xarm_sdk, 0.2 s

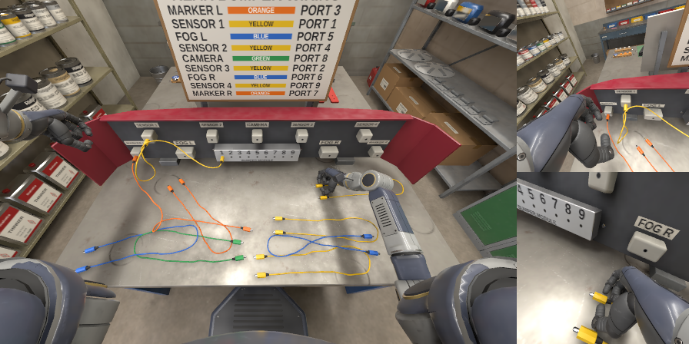R 524 -258 796, -3 37 -93, 100 9 1, 10, tips 18 29 106, 18 65 108, 6 43 74, -10 41 65, -21 40 59. L 472 446 1103, 20 -32 -93, -87 -50 -1, 15, tips 17 -26 106, 17 -68 108, 6 -43 74, -10 -40 66, -21 -39 60. Base. Head 0 52. Camera 106 1 1435, 61 0 -79, 0 -100 0
right.set_servo_cartesian([524.1, -257.8, 795.9, 179.6, -21.8, 95.6])
right.set_gripper_position(93)
right.move_thumb(18.1, 28.5, 106.0)
right.move_index(17.9, 64.6, 107.8)
right.move_middle(6.3, 43.3, 74.1)
right.move_ring(-9.7, 40.8, 65.4)
right.move_little(-21.2, 39.5, 59.1)
left.set_servo_cartesian([471.9, 445.7, 1102.9, -179.5, -22.1, -60.1])
left.set_gripper_position(133)
left.move_thumb(16.9, -25.8, 106.0)
left.move_index(17.4, -68.4, 107.6)
left.move_middle(6.5, -43.3, 74.4)
left.move_ring(-9.9, -40.4, 66.1)
left.move_little(-21.4, -39.3, 59.8)
base.move(0.0, 0.0, 0.0)
head.move(-0.1, 52.0)

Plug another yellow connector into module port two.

right.set_servo_cartesian([523.9, -257.1, 792.6, 179.6, -21.8, 95.6])
right.set_gripper_position(54)
right.move_thumb(17.2, 29.9, 106.9)
right.move_index(18.3, 59.7, 107.8)
right.move_middle(6.3, 43.8, 73.4)
right.move_ring(-9.8, 40.8, 64.6)
right.move_little(-21.3, 39.6, 58.4)
left.set_servo_cartesian([472.6, 445.6, 1102.8, -179.5, -22.1, -60.1])
left.set_gripper_position(137)
left.move_index(17.6, -68.1, 107.5)
left.move_middle(6.5, -43.3, 73.8)
left.move_ring(-10.0, -40.5, 66.1)
left.move_little(-20.7, -39.5, 59.2)
base.move(0.1, 0.0, 0.0)
head.move(-0.3, 52.0)
